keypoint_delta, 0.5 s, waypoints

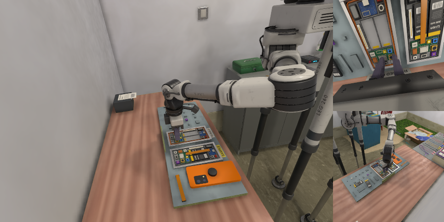R -8 498 590, 0 100 0, 12 0 -99, 22. Base. Camera 544, -6 53 85, 99 11 0

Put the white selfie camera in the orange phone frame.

R555494674496500497501500498 B500500500
